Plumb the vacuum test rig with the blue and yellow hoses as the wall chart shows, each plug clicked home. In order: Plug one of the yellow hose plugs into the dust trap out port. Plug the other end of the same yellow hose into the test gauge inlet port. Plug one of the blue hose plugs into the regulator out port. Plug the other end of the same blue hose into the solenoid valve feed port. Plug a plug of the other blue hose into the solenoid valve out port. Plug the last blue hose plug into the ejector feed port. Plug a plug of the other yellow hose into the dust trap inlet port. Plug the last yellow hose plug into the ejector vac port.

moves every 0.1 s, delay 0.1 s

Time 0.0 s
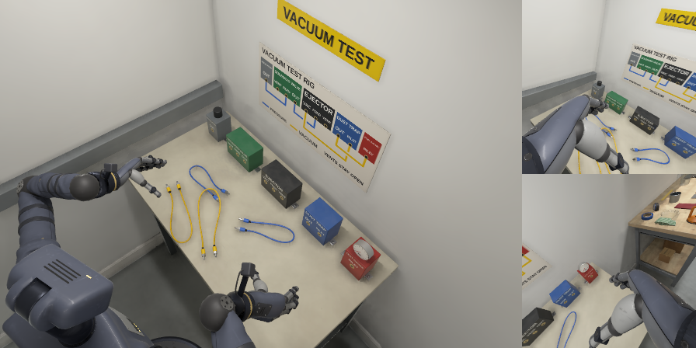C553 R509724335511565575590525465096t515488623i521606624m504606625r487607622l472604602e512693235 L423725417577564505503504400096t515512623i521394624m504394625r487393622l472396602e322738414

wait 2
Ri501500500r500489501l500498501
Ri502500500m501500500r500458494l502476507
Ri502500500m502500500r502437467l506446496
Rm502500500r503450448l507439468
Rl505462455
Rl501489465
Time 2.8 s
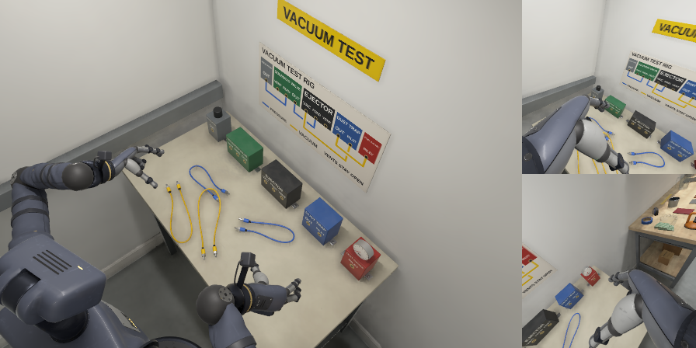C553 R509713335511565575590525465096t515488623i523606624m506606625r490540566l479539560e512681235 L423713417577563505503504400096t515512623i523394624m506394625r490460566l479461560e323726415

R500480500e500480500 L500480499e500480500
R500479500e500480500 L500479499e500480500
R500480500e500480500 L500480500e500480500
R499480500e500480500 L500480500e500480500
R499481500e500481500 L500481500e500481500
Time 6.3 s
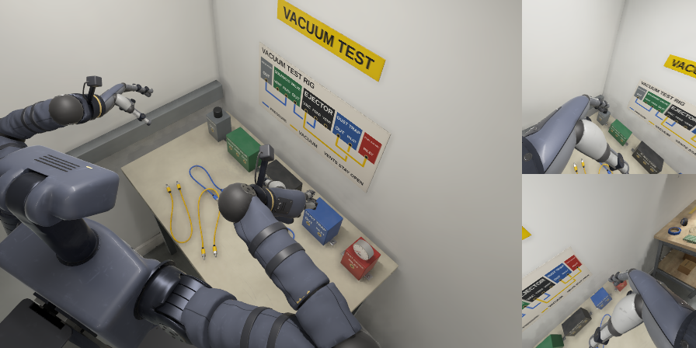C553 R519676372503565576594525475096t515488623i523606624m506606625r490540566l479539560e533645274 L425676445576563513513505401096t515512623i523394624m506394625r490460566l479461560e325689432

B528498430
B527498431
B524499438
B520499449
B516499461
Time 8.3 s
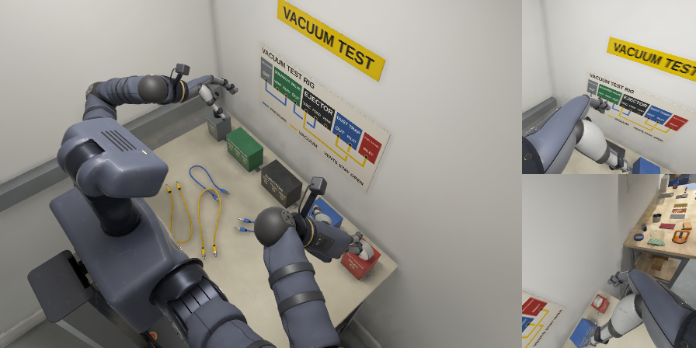C553 R543677349527565571581525446089t515493624i523596626m506600625r490540566l479539560e524645251 L477676449576564487480504402090t515507624i523404626m506400625r490460566l479461560e378689468

Rt500512500i500488500m500488500 Lt500488500i500512500m500512500
Rt500513500i500487500m500488500 Lt500487500i500513500m500512500
Rt500512500i500488500m500488500 Lt500488500i500512500m500512500
Rt500511500i500488500m500488500 Lt500489500i500512500m500512500
Rt500510500i500495500m500488500 Lt500490500i500505500m500512500
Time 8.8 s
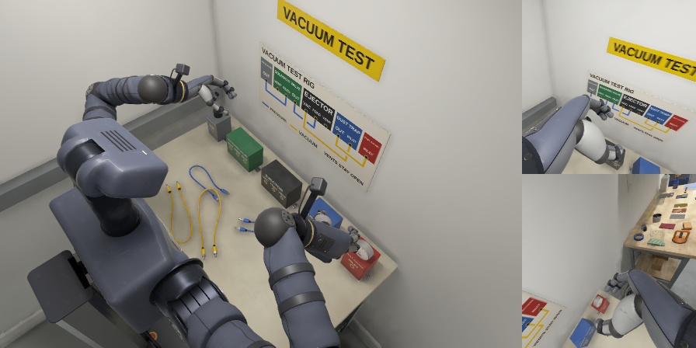C553 R542677349527565571581525446050t515513624i524576625m506581625r490540566l479539560e524645251 L477676449576564487480504402050t515487624i524424625m506419625r490460566l479461560e378689468

Rt500509500i500495500m500495500 Lt500491500i500505500m500505500
Rt500503500i500497500m500495500 Lt500497500i500503500m500505500
Rt500503500m500497500 Lt500497500
Rt500503499i500498499m500497499 Lt500497499i500502499m500503499
Rt500502500i500499500m500499500 Lt500498500i500501500m501501500
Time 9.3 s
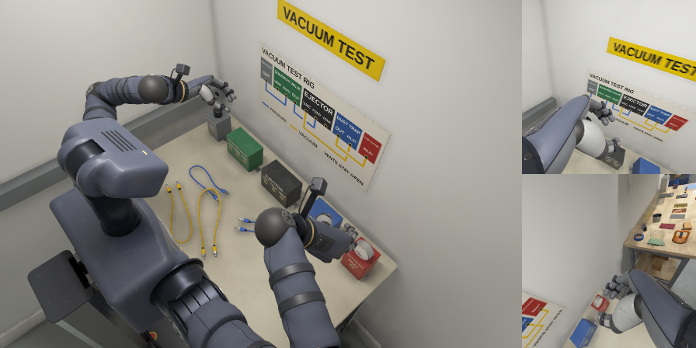C553 R543677349527565571581525446030t515524624i524568625m506570625r490540566l479539560e524645251 L477676449576564487480504402030t515476624i524432625m506431625r490460566l479461560e378689468

R499503501501500502500t500506499i500497500m500497499r500500499l500500499 Lt500494499i500503500m500503499
R496507503503499506500t501512497i499494499m500494498r500500497l500500497 Lt501488497i499506499m500506498r500500497l500500497
R492512506505499511500t500499500i500501500m501500500r499500500l500501500 Lt500501500i500499500m500499500r499500500l500501500
R489517508507499516500m500502501r500500501l500500501 Lm500497501r500500501l500500501
R485520510510499521500t499493502 Lt499507502
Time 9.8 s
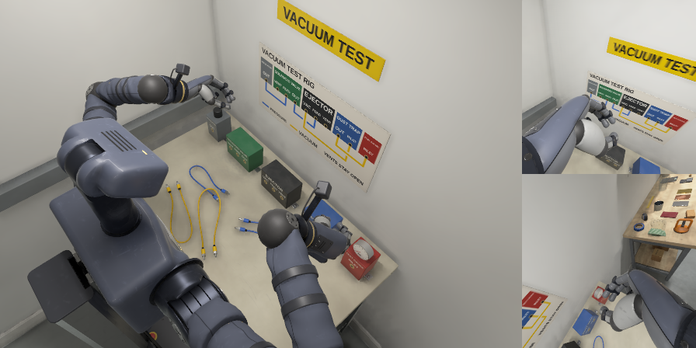C553 R540681351519564575577537449019t515531623i523564625m506565624r490540565l479539559e525647251 L477676449576564487480504402019t515469623i523436625m506435624r490460565l479461559e378689468

R480521513513499526500
R475519515515500531500m500501500
R471516516517501536500
R469511517519503540500
R469504517520506545500
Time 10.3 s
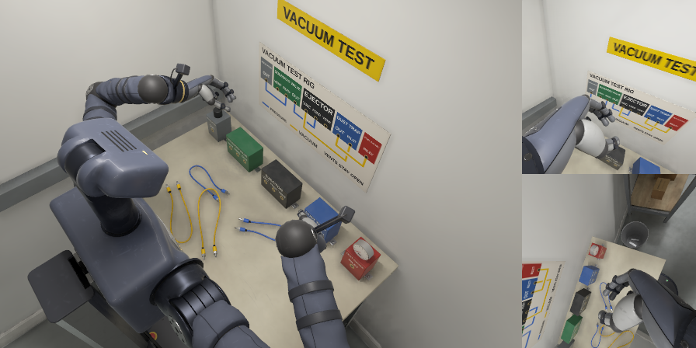C553 R526690360489542590542584466026t515526625i524567625m506567625r490540566l479539560e528659249 L477676449576564487480504402027t515474625i524433625m506432625r490460566l479461560e378689468

R472495517521509550500
R479486517522512555500
R490479514522514558500
R504474510522517562500
R520473505521520566500e486549490
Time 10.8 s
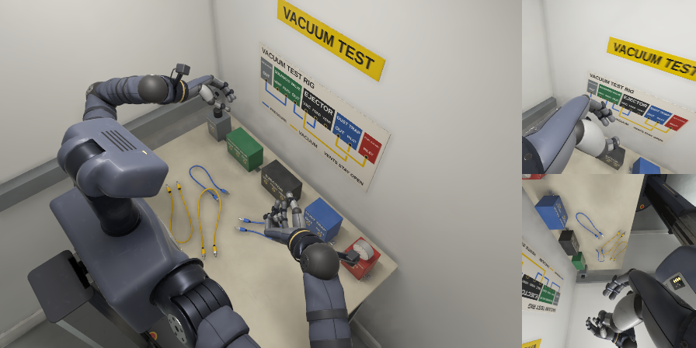C553 R516682369495490599446584505026t515526625i524567625m506568625r490540566l479539560e529679244 L477676449576564487480504402027t515474625i524433625m506432625r490460566l479461560e378689468

R537479499519522568500e481545489
R553490492518524570500e476545489
R564506484517525573500e471545490
R569526476515526574500
R568547468514526574500
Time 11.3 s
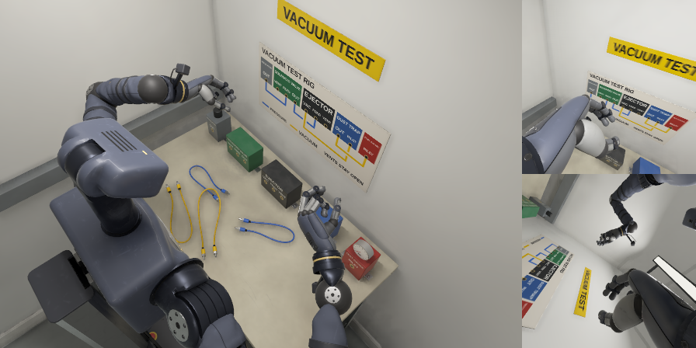C553 R544677364557494582421467552026t515526625i524567625m506568625r490540566l479539560e518703239 L477676449576564487480504402027t515474625i524433625m506432625r490460566l479461560e378689468

R560567462513527574500
R545584458511527574500e455531493
R527596456510526572500e453528495
R509601458507524564500e453527499
R496595465501519550500e456530506
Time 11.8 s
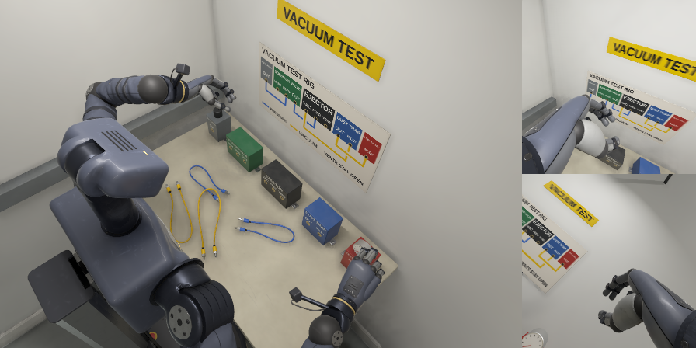C553 R568722342550564558542423548026t515526625i524567625m506568625r490540566l479539560e496721235 L477676449576564487480504402027t515474625i524433625m506432625r490460566l479461560e378689468

R485584476498511537500e459532513
R475572488498504529500e462531517
R467562497500500525500e464528519
R463552504502497523500e467525521
R460542511504495521500e470521521
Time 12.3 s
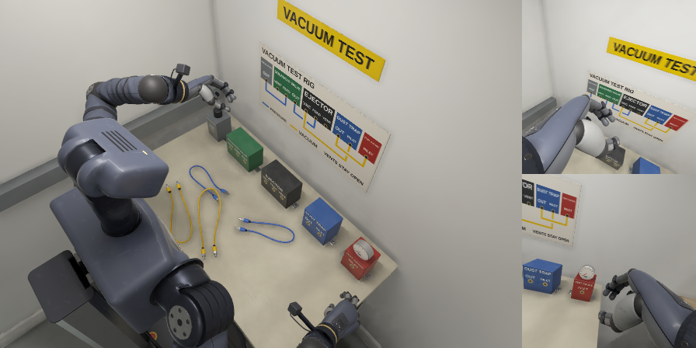C553 R554764334509584554585465540026t515526625i524567625m506568625r490540566l479539560e473737241 L477676449576564487480504402027t515474625i524433625m506432625r490460566l479461560e378689468

R460532515506493518500e474517521
R463524517508493515500e477515520
R467517517508493512500e480512518
R472512516508494510500e484510516
R476507515507494508500e487507514
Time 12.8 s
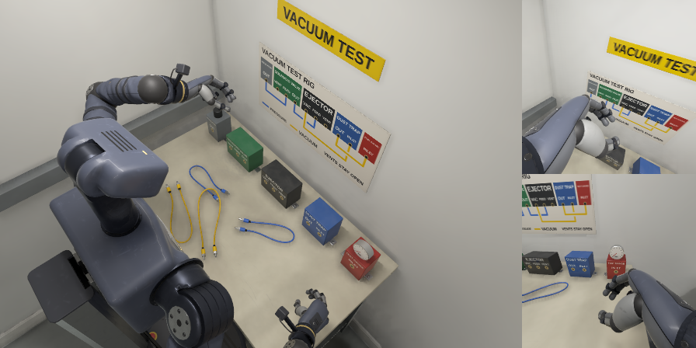C553 R533778343478575563586484548026t515526625i524567625m506568625r490540566l479539560e459747253 L477676449576564487480504402027t515474625i524433625m506432625r490460566l479461560e378689468

R482504511506496506500e490505511
R488502508504497504500e493503507
R493501504502498502500e497502504
R497500502
hold
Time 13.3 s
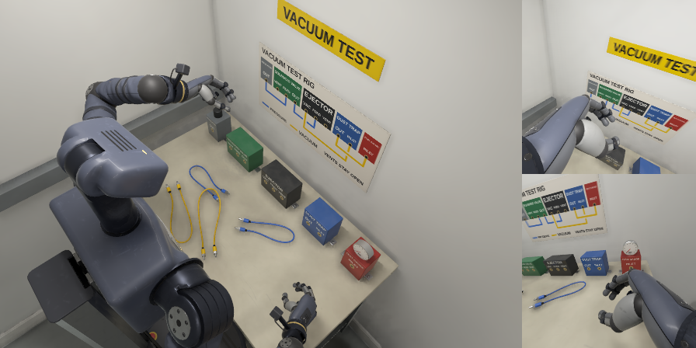C553 R525779348469567567584487552026t515526625i524567625m506568625r490540566l479539560e454749258 L477676449576564487480504402027t515474625i524433625m506432625r490460566l479461560e378689468

hold
R501500499
hold
L501501499
R500500500 L502503499501502501500
L504507497501504503500e503506501
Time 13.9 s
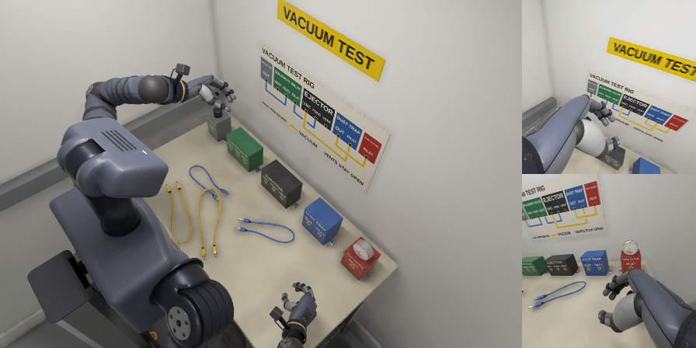C553 R525779348469567567584487552026t515526625i524567625m506568625r490540566l479539560e454749258 L477677448576563487480504402027t515474625i524433625m506432625r490460566l479461560e378689468

L506511496501506504500e506511501
L508514495502507504500e508513500
L510518493503509505500e508515500
L511522491503511506500e510519499
L511525490503513507500e511523498
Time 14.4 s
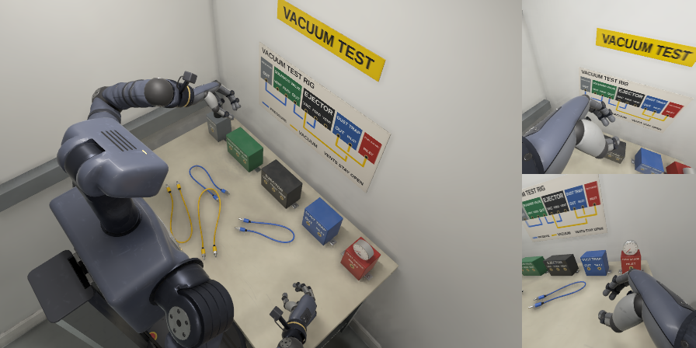C553 R525779348469567567584487552026t515526625i524567625m506568625r490540566l479539560e454749258 L480682446571568482470506405027t515474625i524433625m506432625r490460566l479461560e381694468

L511527489503514506500e512527495
L511530487504515506500e511531494
L511533486504516506500e509533492
L510536485503517505500e509537487
L508538485503517504500e506540483
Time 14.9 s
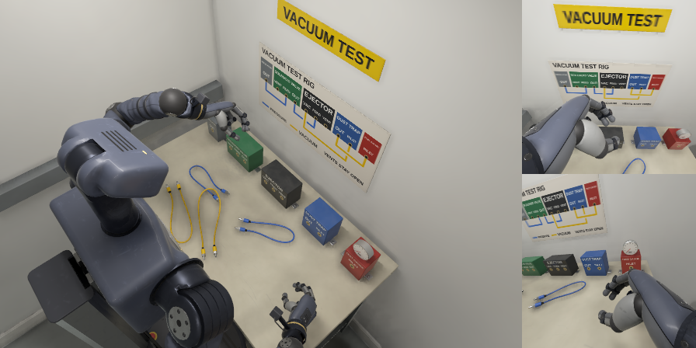C553 R525779348469567567584487552026t515526625i524567625m506568625r490540566l479539560e454750258 L486699439554578469443506418027t515474625i524433625m506432625r490460566l479461560e387710466

L506539485503517503500e503541480
L504541485503517502500e501541475
L502543484503516501500e497543470
L500543484503515501500e495542466
L498544485503514500500e492540463
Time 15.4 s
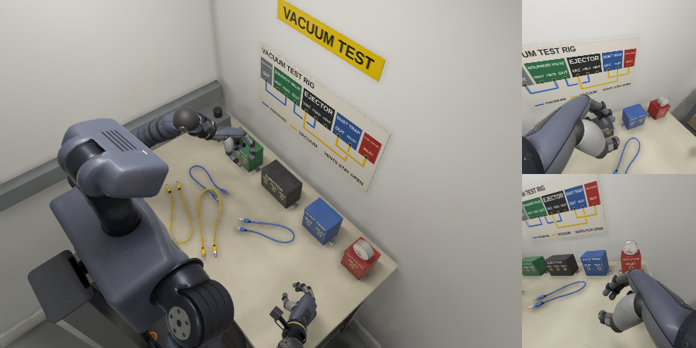C553 R525779348469567567584487552026t515526625i524567625m506568625r490540566l479539560e454749258 L489721430538583459420507441027t515474625i524433625m506432625r490460566l479461560e388732453

L495545486503512499500e488538458
L492546486503511499500e485534455
L489546486503510499500e483529453
L486546487504508500500e481525451
L484545487504507500500e480520450
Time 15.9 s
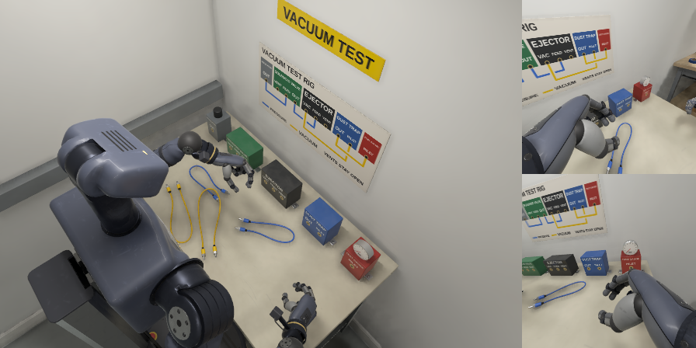C553 R525779348469567567584487552026t515526625i524567625m506568625r490540566l479539560e454750258 L485746422529585455409510461027t515474625i524433625m506432625r490460566l479461560e381752430

L482544486504506500500e479514450
L479543486504505501500e479510451
L477540487504504501500e480506453
L476538487504503502500e481502456
L476535487503503503500e483498460
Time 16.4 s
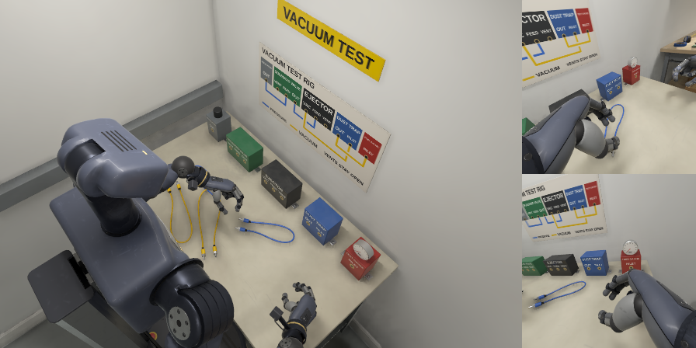C553 R525779348469567567584487552026t515526625i524567625m506568625r490540566l479539560e454750258 L474770415524588459405512471027t515474625i524433625m506432625r490460566l479461560e370759404

L477532488503503503500e485496464
L478528489503502502500e486495467
L479524489503502503500e488494471
L481519491503502503500e490494476
L485515493e492495482
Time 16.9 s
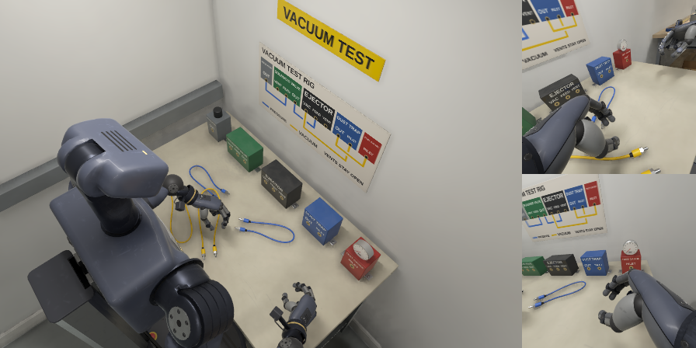C553 R525779348469567567584487552026t515526625i524567625m506568625r490540566l479539560e454749258 L463785409518591462403509476027t515474625i524433625m506432625r490460566l479461560e361757384

L488511495501501502500e494496487
L492507496e497497491
hold
hold
L500500500
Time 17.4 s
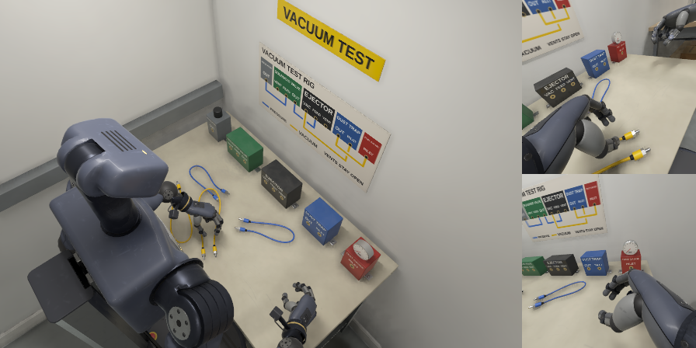C553 R525779348469567567584487552026t515526625i524567625m506568625r490540566l479539560e454749258 L456792406515592465403507478027t515474625i524433625m506432625r490460566l479461560e359755378

hold
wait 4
L502510493506500503500e498499497
L505520487512500505500e496497494
L505524485514500506500e497497493
L504523487514500506500e500499493
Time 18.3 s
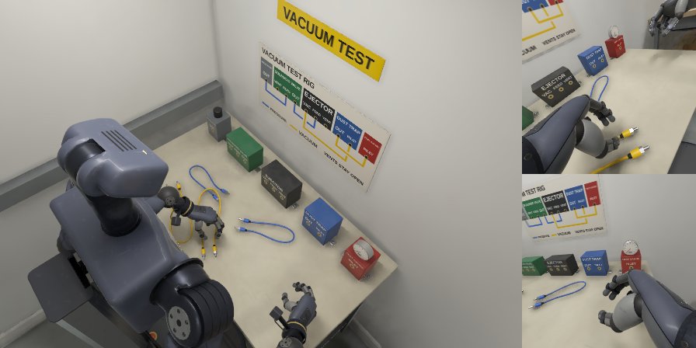C553 R525779348469567567584487552026t515526625i524567625m506568625r490540566l479539560e454750258 L457796404511596473402505479027t515474625i524433625m506432625r490460566l479461560e358754377

L503520491514499506500e501500493
L502516495513499505500e502500495
L501513497508500503500e500500501
L500511499e499500506
L500508501e499500506
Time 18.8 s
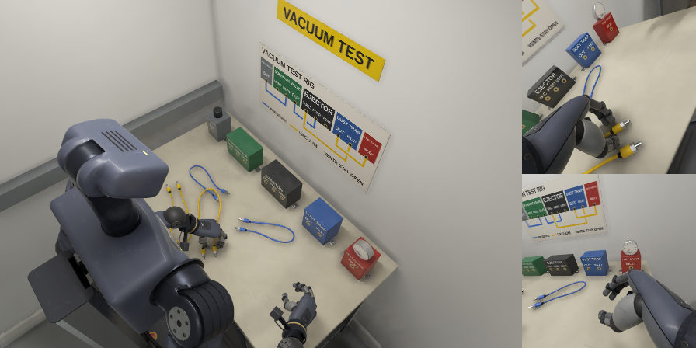C553 R525779347469567567584487552026t515526625i524567625m506568625r490540566l479539560e454750258 L458807400501600495402500479027t515474625i524433625m506432625r490460566l479461560e358754374

L500505500500500500500e500500503
L500502500
hold
hold
L500502500
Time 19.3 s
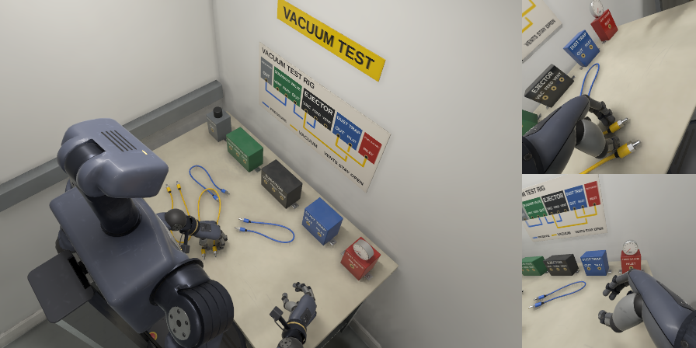C553 R525779347469567567584487552026t515526625i524567625m506568625r490540566l479539560e454750258 L458809401501600495402500479026t515474625i524433625m506432625r490460566l479461560e358754376

L500503500
hold
Lm501500501
hold
Lt500499500
Lt500494499i500504500m500504500
Lt500494500m500505500
L499502499i500505500
Lt500496500i500505500m500504500
